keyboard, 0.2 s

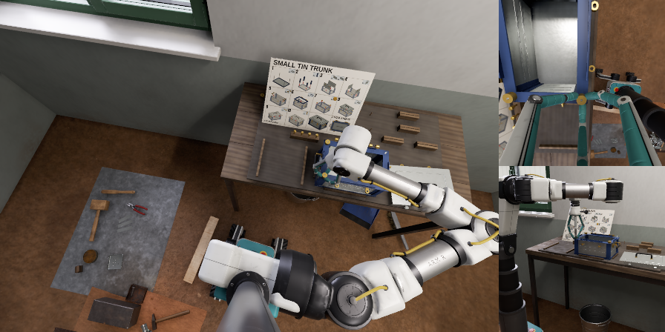R 293 917 316, 0 100 0, -65 0 -76, 15, tips 0 -14 199, 11 7 199, -11 8 199. Base. Camera 1053, 0 93 36, 100 0 0

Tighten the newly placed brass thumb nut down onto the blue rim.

> e24 x15 middle 0 -1 0
